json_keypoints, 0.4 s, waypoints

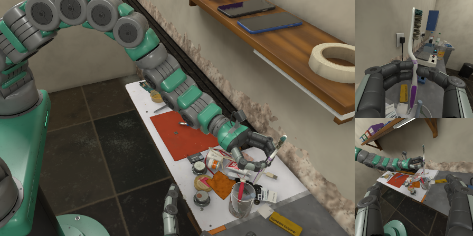R 542 -476 302, 59 75 -30, 69 -66 -28, 126, tips 0 -75 146, 12 74 147, -12 74 147. L 748 -323 210, 50 -86 -10, -86 -51 5, 5, tips 0 13 129, 12 -9 130, -12 -9 130. Camera 432 -730 761, 16 74 -65, 98 -22 0
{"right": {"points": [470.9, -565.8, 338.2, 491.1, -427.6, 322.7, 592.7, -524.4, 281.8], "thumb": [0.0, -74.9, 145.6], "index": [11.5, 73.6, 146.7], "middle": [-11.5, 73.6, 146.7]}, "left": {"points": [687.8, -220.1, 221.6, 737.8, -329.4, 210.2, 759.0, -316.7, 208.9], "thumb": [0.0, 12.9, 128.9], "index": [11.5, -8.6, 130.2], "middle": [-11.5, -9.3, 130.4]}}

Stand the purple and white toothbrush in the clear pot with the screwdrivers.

{"right": {"points": [471.0, -565.8, 338.2, 491.2, -427.6, 322.7, 592.8, -524.4, 281.7]}, "left": {"points": [680.3, -218.8, 183.9, 732.2, -326.8, 172.4, 749.4, -316.6, 171.3], "thumb": [0.0, 7.9, 126.9], "index": [11.5, -3.9, 127.4], "middle": [-11.5, -2.3, 127.4]}}
